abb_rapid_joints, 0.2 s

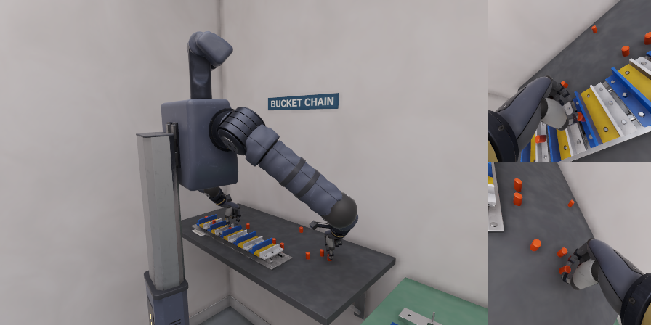R joints 40 35 -74 73 74 -30 -29, 528 -134 27, 2 2 -100, 56 83 3, 5, tips 15 32 124, 17 59 126, 6 44 64, -10 41 57, -22 41 52. L joints -18 61 -41 125 -15 -58 87, 302 280 72, 2 -1 -100, -98 -19 -2, 15, tips 14 -26 124, 15 -69 125, 7 -43 74, -10 -40 66, -21 -39 59. Torso joints 915. Base. Camera -323 -890 617, 50 85 -18, 86 -51 -2
T_ROB_R: MoveAbsJ [40.5,35.1,-73.8,73.4,74.2,-29.9,-29.3], vmax, fine, tool0;
T_ROB_R: g_MoveTo 4.6;
T_ROB_R: Set_thumb [15.2,31.6,124.0];
T_ROB_R: Set_index [16.7,58.8,125.7];
T_ROB_R: Set_middle [6.2,43.7,64.5];
T_ROB_R: Set_ring [-9.8,40.6,57.3];
T_ROB_R: Set_little [-21.7,41.0,51.9];
T_ROB_L: MoveAbsJ [-18.5,60.8,-41.4,125.4,-15.1,-58.2,86.6], vmax, fine, tool0;
T_ROB_L: g_MoveTo 15.1;
T_ROB_L: Set_thumb [14.0,-26.0,123.5];
T_ROB_L: Set_index [15.1,-69.1,125.4];
T_ROB_L: Set_middle [6.7,-43.1,74.0];
T_ROB_L: Set_ring [-9.9,-39.8,65.7];
T_ROB_L: Set_little [-21.0,-38.7,59.3];
Set_torso [914.5];
Set_base [0.0,0.0,0.0];

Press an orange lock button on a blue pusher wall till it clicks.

T_ROB_R: MoveAbsJ [40.8,34.8,-73.9,73.1,74.2,-30.3,-29.3], vmax, fine, tool0;
T_ROB_R: g_MoveTo 0.0;
T_ROB_R: Set_thumb [16.9,47.5,119.1];
T_ROB_R: Set_index [18.9,43.3,120.0];
T_ROB_R: Set_middle [6.2,44.1,63.2];
T_ROB_R: Set_ring [-9.9,41.2,56.7];
T_ROB_R: Set_little [-21.3,41.0,51.8];
T_ROB_L: MoveAbsJ [-18.8,59.4,-41.8,122.9,-17.3,-57.1,87.3], vmax, fine, tool0;
T_ROB_L: g_MoveTo 17.6;
T_ROB_L: Set_thumb [16.0,-22.5,124.9];
T_ROB_L: Set_index [15.7,-68.4,125.4];
T_ROB_L: Set_middle [6.7,-43.2,74.2];
T_ROB_L: Set_ring [-10.0,-39.8,65.9];
T_ROB_L: Set_little [-20.7,-38.7,59.4];
Set_torso [913.2];
Set_base [0.3,0.0,0.0];
